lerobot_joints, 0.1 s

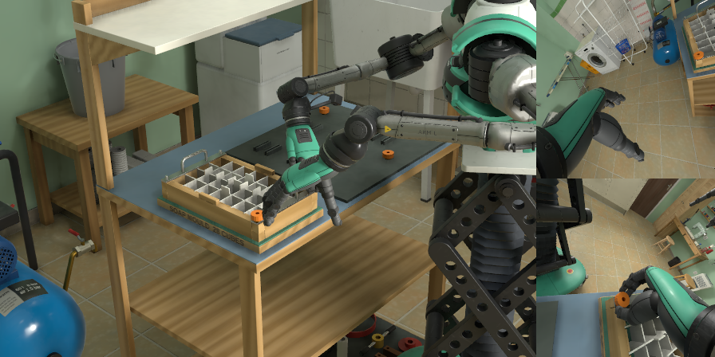R joints 50 25 -63 84 87 -77 -70, 407 1 893, 1 0 -100, -43 90 0, 25, tips 16 26 125, 24 66 125, 6 66 125, -10 40 66, -21 39 60. L joints 88 119 -89 129 82 -50 13, 337 450 1069, 0 0 -100, -100 0 0, 96, tips 15 12 123, 21 -106 124, 4 -106 125, -13 -107 122, -28 -104 102. Torso joints 351. Base. Camera 88 1728 1833, 21 -86 -47, -97 -22 -3
{"right_j1.pos": 49.8, "right_j2.pos": 25.4, "right_j3.pos": -63.0, "right_j4.pos": 84.5, "right_j5.pos": 86.7, "right_j6.pos": -76.6, "right_j7.pos": -70.2, "right_grip.pos": 26, "right_thumb_x.pos": 15.8, "right_thumb_y.pos": 26.0, "right_thumb_z.pos": 124.5, "right_index_x.pos": 23.7, "right_index_y.pos": 66.4, "right_index_z.pos": 125.5, "right_middle_x.pos": 6.5, "right_middle_y.pos": 65.6, "right_middle_z.pos": 125.3, "right_ring_x.pos": -9.8, "right_ring_y.pos": 40.3, "right_ring_z.pos": 66.0, "right_little_x.pos": -21.4, "right_little_y.pos": 39.1, "right_little_z.pos": 59.6, "left_j1.pos": 88.3, "left_j2.pos": 119.3, "left_j3.pos": -89.4, "left_j4.pos": 129.0, "left_j5.pos": 82.2, "left_j6.pos": -50.3, "left_j7.pos": 12.7, "left_grip.pos": 100, "left_thumb_x.pos": 15.1, "left_thumb_y.pos": 12.0, "left_thumb_z.pos": 123.1, "left_index_x.pos": 21.1, "left_index_y.pos": -105.7, "left_index_z.pos": 124.2, "left_middle_x.pos": 4.0, "left_middle_y.pos": -106.2, "left_middle_z.pos": 125.3, "left_ring_x.pos": -12.5, "left_ring_y.pos": -106.9, "left_ring_z.pos": 121.5, "left_little_x.pos": -28.1, "left_little_y.pos": -104.4, "left_little_z.pos": 102.2, "t1.pos": 350.6, "forward.pos": 0.0, "left.pos": 0.0, "turn_left.pos": 0.0}

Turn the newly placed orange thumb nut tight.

{"right_j1.pos": 50.2, "right_j2.pos": 24.8, "right_j3.pos": -63.1, "right_j4.pos": 83.4, "right_j5.pos": 87.5, "right_j6.pos": -77.8, "right_j7.pos": -71.7, "right_grip.pos": 10, "right_thumb_x.pos": 15.8, "right_thumb_y.pos": 34.0, "right_thumb_z.pos": 122.6, "right_index_x.pos": 23.7, "right_index_y.pos": 63.4, "right_index_z.pos": 124.5, "right_middle_x.pos": 6.5, "right_middle_y.pos": 61.6, "right_middle_z.pos": 124.3, "right_ring_x.pos": -9.8, "right_ring_y.pos": 40.2, "right_ring_z.pos": 65.0, "right_little_x.pos": -21.0, "right_little_y.pos": 39.2, "right_little_z.pos": 59.3, "left_j1.pos": 88.3, "left_j2.pos": 119.3, "left_j3.pos": -89.3, "left_j4.pos": 129.1, "left_j5.pos": 82.2, "left_j6.pos": -50.3, "left_j7.pos": 12.7, "left_grip.pos": 100, "left_thumb_x.pos": 15.1, "left_thumb_y.pos": 12.0, "left_thumb_z.pos": 123.1, "left_index_x.pos": 21.1, "left_index_y.pos": -105.7, "left_index_z.pos": 124.2, "left_middle_x.pos": 4.0, "left_middle_y.pos": -106.2, "left_middle_z.pos": 125.3, "left_ring_x.pos": -12.5, "left_ring_y.pos": -106.9, "left_ring_z.pos": 121.5, "left_little_x.pos": -28.1, "left_little_y.pos": -104.4, "left_little_z.pos": 102.2, "t1.pos": 350.6, "forward.pos": 0.0, "left.pos": -0.1, "turn_left.pos": 0.0}
